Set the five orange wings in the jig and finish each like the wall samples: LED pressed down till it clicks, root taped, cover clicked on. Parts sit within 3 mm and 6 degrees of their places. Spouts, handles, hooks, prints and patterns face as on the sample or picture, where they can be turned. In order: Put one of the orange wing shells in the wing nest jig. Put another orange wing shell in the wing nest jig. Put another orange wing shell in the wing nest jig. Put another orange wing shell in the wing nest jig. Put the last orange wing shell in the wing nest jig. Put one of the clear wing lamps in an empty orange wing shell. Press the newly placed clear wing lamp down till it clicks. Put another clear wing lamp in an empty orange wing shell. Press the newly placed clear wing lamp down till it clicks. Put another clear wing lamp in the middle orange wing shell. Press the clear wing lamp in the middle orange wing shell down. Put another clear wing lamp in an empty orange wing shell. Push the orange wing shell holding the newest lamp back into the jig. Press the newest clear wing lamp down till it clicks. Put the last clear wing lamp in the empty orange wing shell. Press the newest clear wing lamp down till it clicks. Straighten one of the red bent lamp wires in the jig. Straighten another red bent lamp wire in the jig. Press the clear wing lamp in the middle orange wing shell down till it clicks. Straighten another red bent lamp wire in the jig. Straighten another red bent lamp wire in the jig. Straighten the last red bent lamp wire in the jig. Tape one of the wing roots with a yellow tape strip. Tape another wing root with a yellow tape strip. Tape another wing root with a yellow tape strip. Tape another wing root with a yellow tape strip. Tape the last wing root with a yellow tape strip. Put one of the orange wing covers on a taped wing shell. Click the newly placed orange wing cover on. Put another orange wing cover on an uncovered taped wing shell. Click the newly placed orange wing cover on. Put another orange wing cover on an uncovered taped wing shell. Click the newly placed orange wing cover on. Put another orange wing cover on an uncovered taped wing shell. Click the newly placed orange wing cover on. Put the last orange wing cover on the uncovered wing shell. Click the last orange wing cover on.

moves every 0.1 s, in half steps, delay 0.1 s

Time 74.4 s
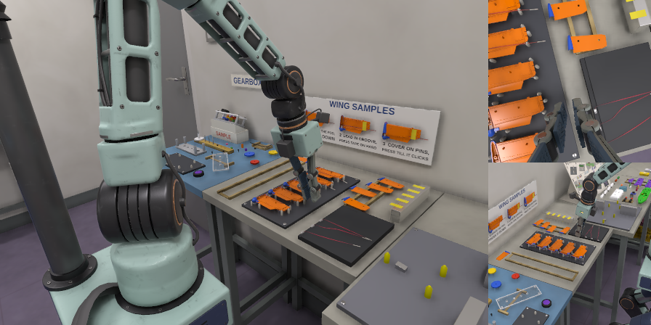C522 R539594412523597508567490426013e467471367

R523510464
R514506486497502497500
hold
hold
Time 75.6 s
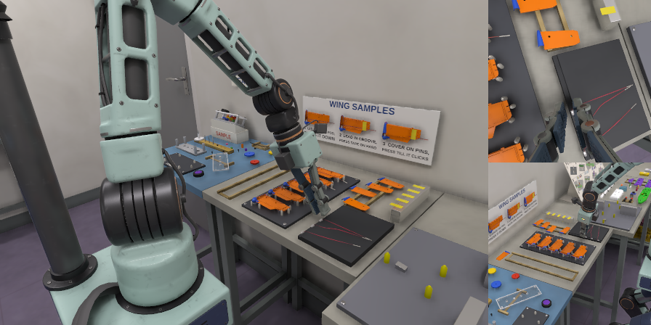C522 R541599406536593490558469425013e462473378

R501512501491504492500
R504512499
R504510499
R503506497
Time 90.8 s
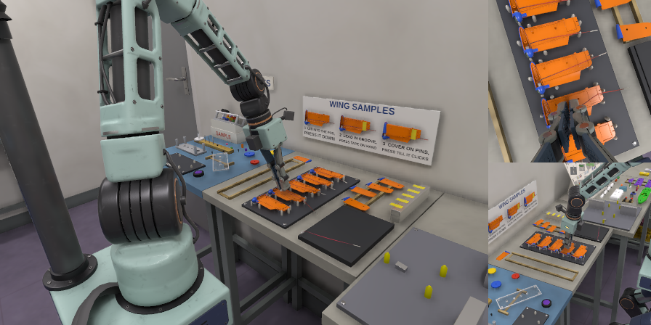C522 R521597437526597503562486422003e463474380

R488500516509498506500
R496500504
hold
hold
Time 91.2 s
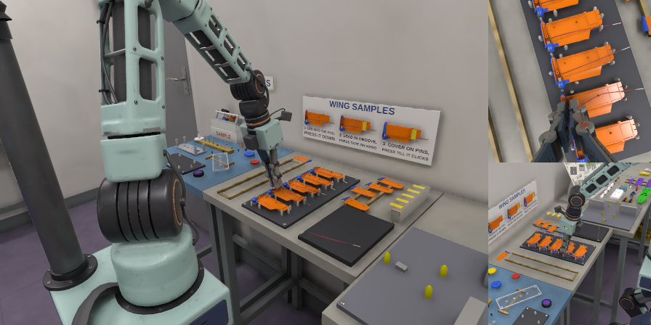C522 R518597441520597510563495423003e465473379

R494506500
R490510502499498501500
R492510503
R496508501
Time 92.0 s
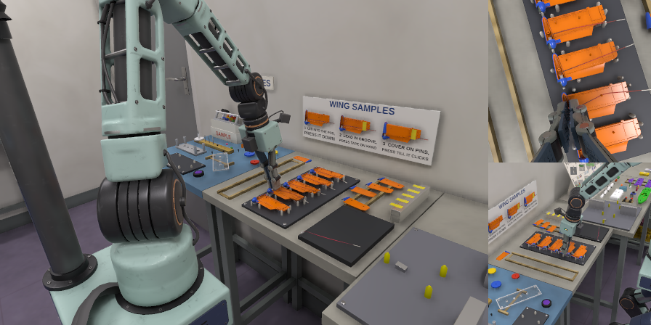C522 R517599442520597510564495423003e464474380

hold
hold
hold
R499498499
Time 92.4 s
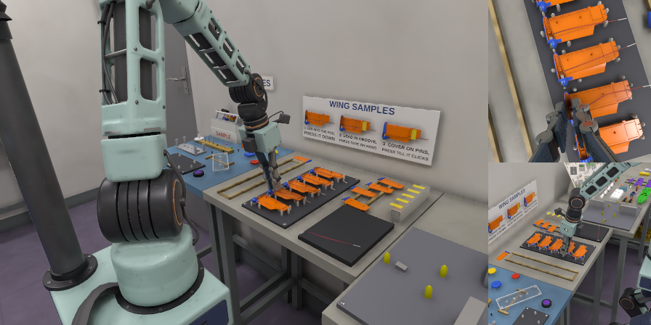C522 R517599442520597511564495424010e464474380

R499494499
R499494499
R500496500
hold
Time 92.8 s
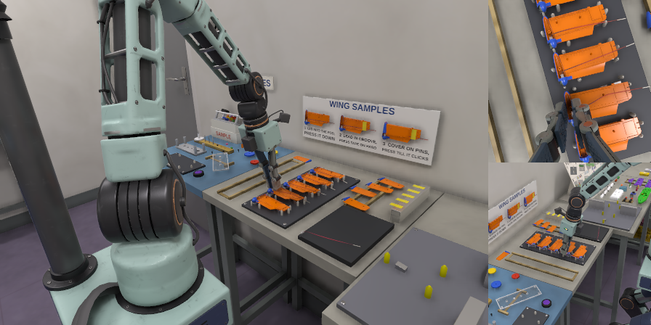C522 R517598441520598510564495423010e464474379

hold
hold
hold
R503492497
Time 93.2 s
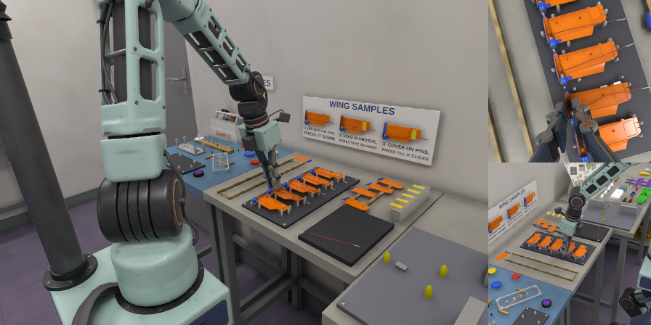C522 R517598442519598510564495423010e464474379

R507486493
R518488478
R532496464501500501500
R539500457503500503500
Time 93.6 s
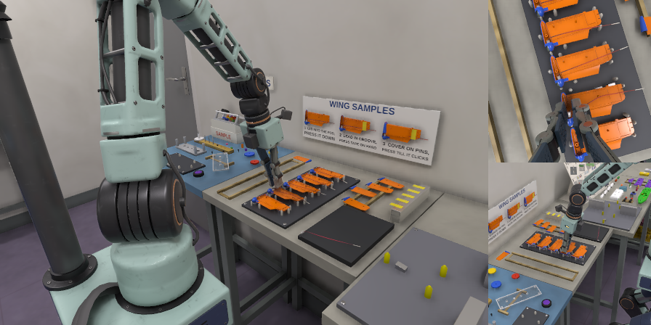C522 R519596439520597511564495423010e465473376

R536502457503500503500
R526506470
R517512483
R506514494
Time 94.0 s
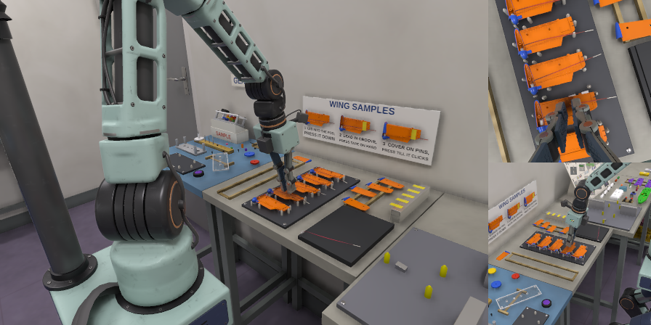C522 R526596431518598513564498423010e468472372

R503510500500500500500
R503506503
R503504506
R504506507
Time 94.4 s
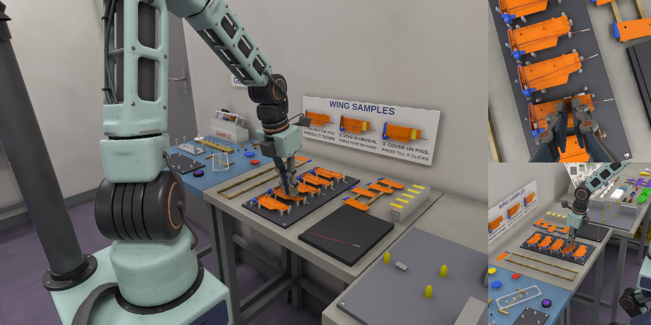C522 R527598431518598513564498423010e469472374

R504508507
hold
hold
hold
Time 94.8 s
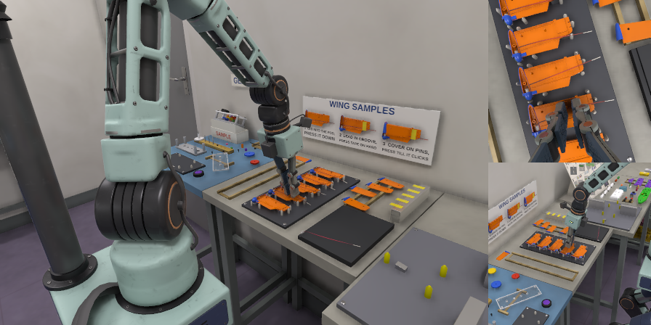C522 R528599432517598513564498424010e469473376

hold
R500490500500500500503
R497482503
R486482514499500501500
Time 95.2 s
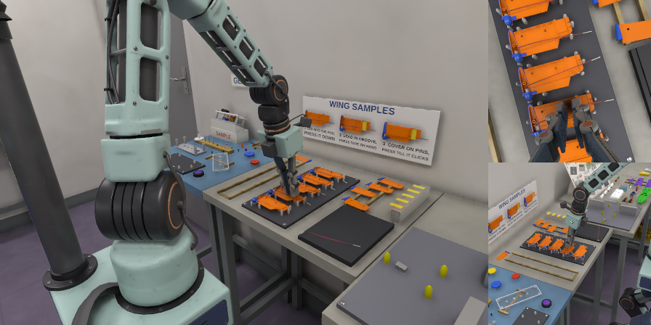C522 R528599432517598513564498424010e469473375

R475490526497498506500
R464498537496498507500e489506523
R461502540496500507500e488508530
R467508535497498506500e492508526
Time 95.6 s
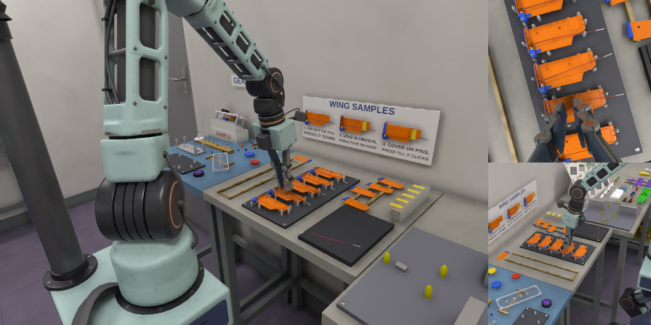C522 R523596436514598511565499424013e468473376

R479512522
R490514510500500503500
R497512503
R500508500
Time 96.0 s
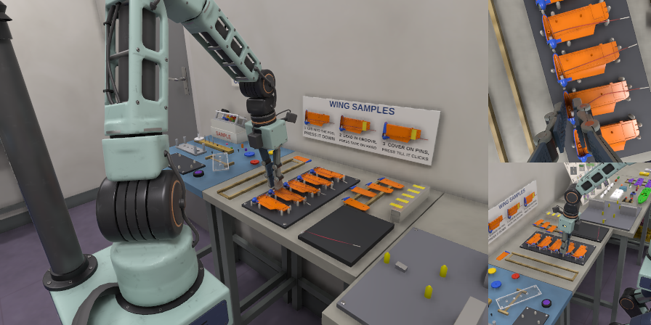C522 R518598442511599509565500424013e467475381

R499502499500500500494
hold
R500502500
hold
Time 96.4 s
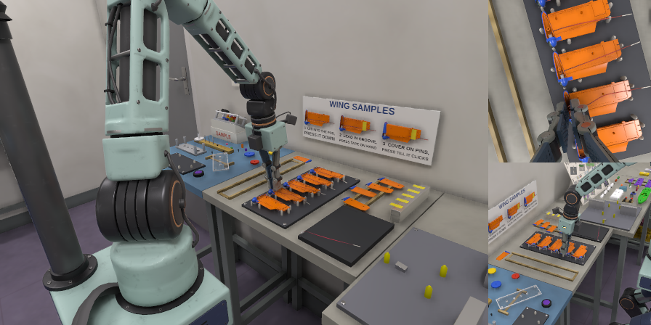C522 R517599442511599509565500424004e467475382

hold
hold
R500500500500500500506
hold
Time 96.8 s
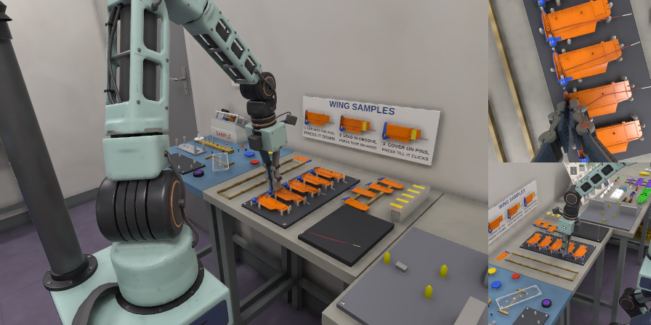C522 R517599442511599509565500424004e467475382

hold
hold
R500498500
R501494501
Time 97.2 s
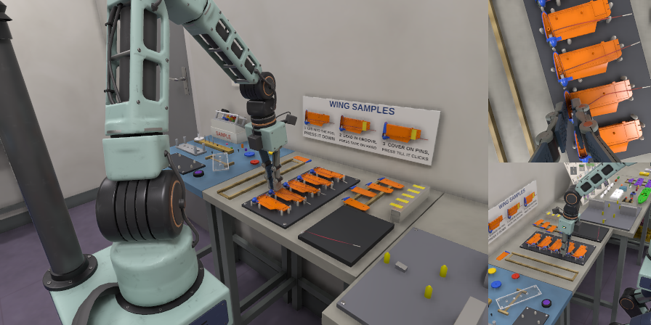C522 R517599442511599509565500424010e467475382

R501494501
hold
hold
R500500497500502500490
R500500497500504500500
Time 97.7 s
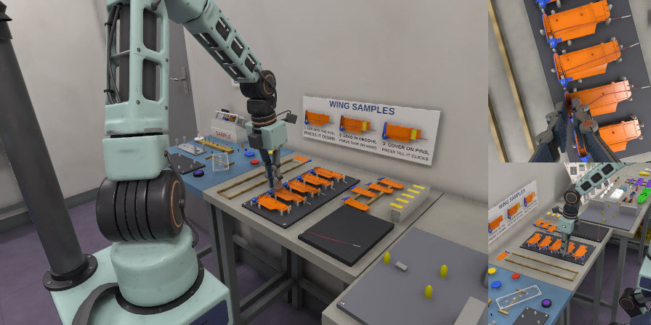C522 R518598442511599509565500424010e467475381

hold
R499502499
R499504499
R500506500
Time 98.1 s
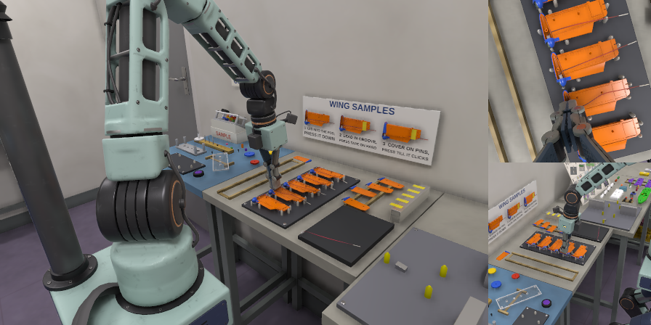C522 R517599441511599509564500423000e467475381

R500508500500498500500
R499506499500496500500
R499504499500494500500
R499508499500494500500
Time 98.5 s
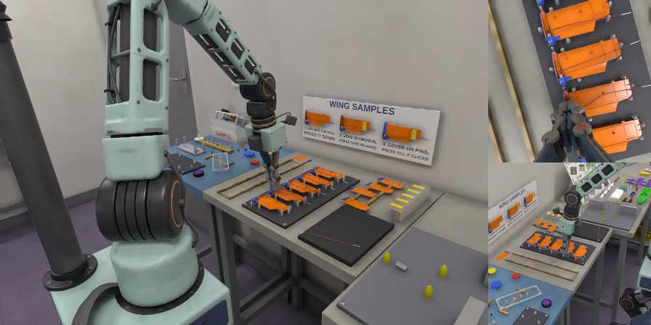C522 R517600441511599510566500424000e467475382

R501514496500496500500
R504520493
R507528490
R507536487
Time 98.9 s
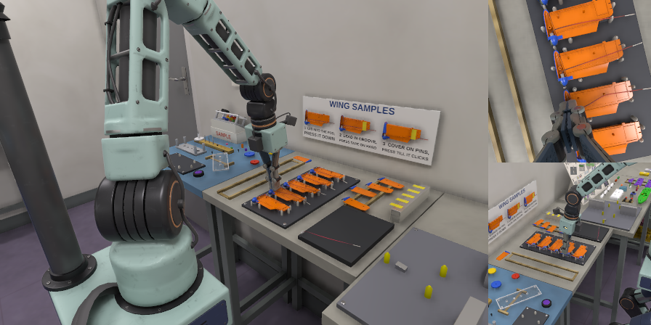C522 R517600441511599511567501426000e467475382

R507538487
hold
hold
R506526491
R503516494
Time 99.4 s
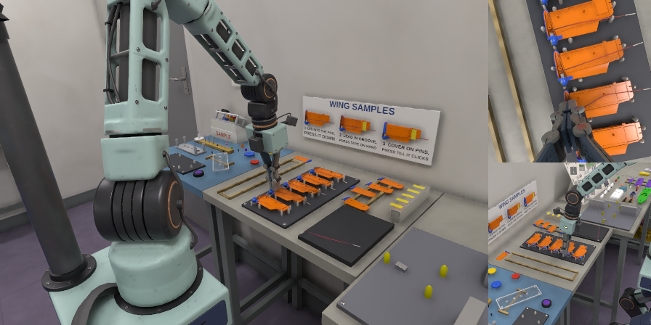C522 R517600441510599512567502426000e468475381

R503508497
R501500499
R501496499500502494500
R500492500501502490500
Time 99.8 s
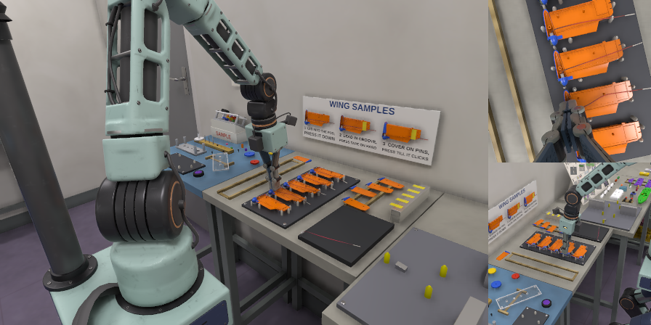C522 R517600441510599510567500426000e467475381

R497492503500504489500
R500494503500504489510
R500498503501502493500
hold
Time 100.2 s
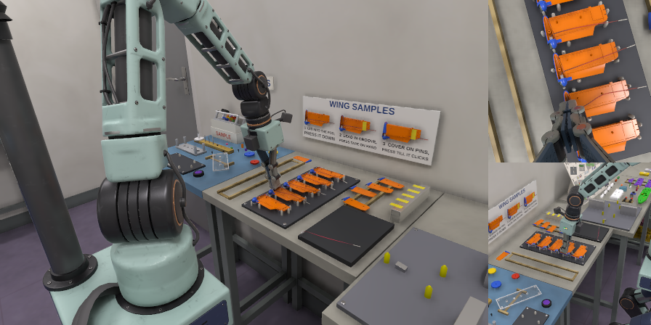C522 R517598442518598510565495424000e464474379

R500500500
hold
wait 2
R503490491
R504480479499500499503
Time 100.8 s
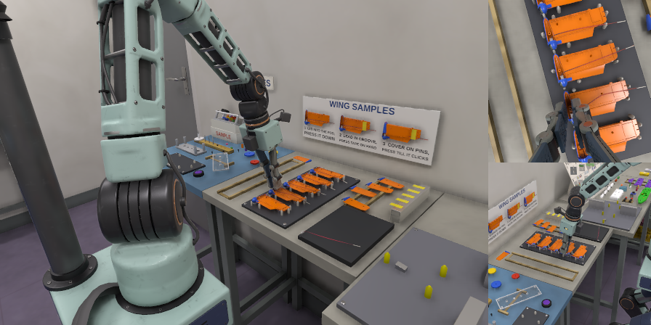C522 R517598442519598510565495424010e464474379

R508482449
R510490421499500499500
R511492402497500497500
R511492397496498499500
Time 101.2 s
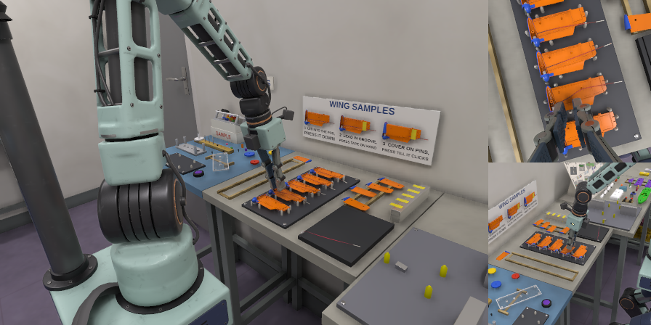C522 R519594431520597510565494424013e465471369

R514494397494498497500
R518496398
R527504406494500497500
R535510417
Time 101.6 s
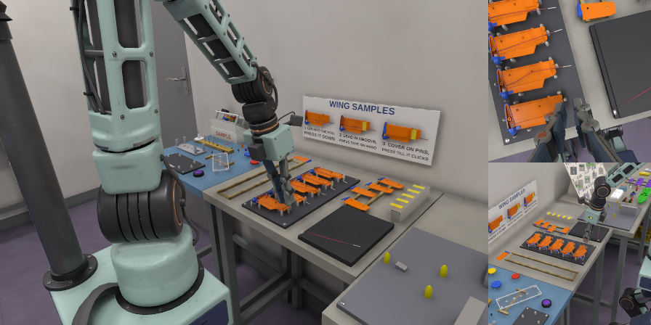C522 R522593409522597508566491425013e468469347

R534512441497498497500
R526508464497498497500e506500494
R514506483e506500503
Re501500504
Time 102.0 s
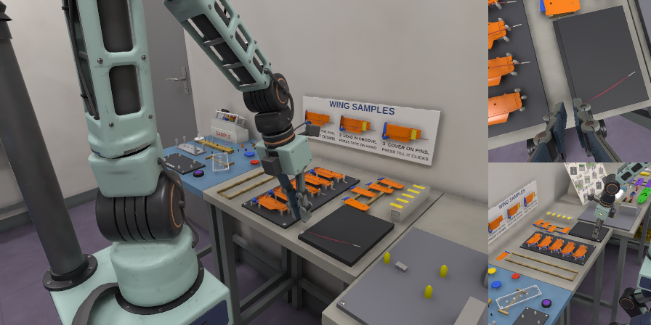C522 R529595395523597507567489426013e468469341

hold
hold
R499502501496502496500
R499506501491502492500
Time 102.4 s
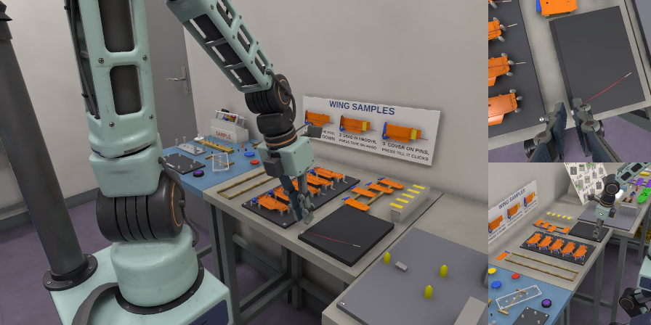C522 R530595395524597506567489426013e469469342

R496512501487504487500
R493516502483506483500
R493516502480506483500
R496514501483504483500
